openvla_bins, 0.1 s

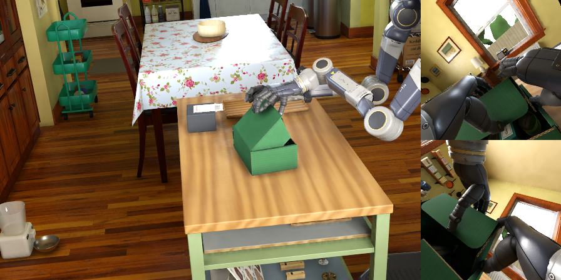R 157 -106 2012, -60 72 -35, -40 -65 -65, 85, tips 16 1 125, 23 101 125, 7 101 126, -10 40 67, -21 39 60. L 190 -94 1942, -42 87 26, 88 32 34, 75, tips 15 0 124, 21 -90 125, 4 -91 126, -13 -91 121, -27 -89 109. Base. Camera 866, -7 -91 -40

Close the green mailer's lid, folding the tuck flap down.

128 128 128 128 128 128 239 128 128 128 128 128 128 128 128 128 128 128 128 128 128 128 128 128 128 128 128 128 156 128 128 128 128 128 128 128 128 128 128 128 128 128 128 128 128 128 128
